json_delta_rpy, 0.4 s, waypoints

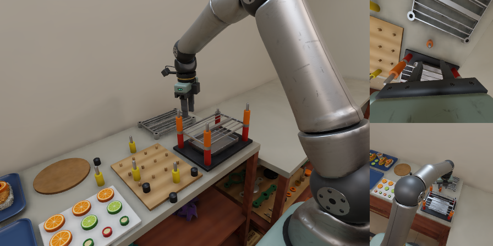R 574 -92 119, -1 0 -100, 42 -91 0, 44. Base. Camera 0 391 471, 69 -55 -47, -65 -76 -5

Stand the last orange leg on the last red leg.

{"arm": {"position": {"x": 35.6, "y": 24.8, "z": -18.7}, "rotation": {"roll": 0.1, "pitch": -0.2, "yaw": -4.4}}, "base": {"forward": 0.0, "left": -0.1, "turn_left": 0.0}}
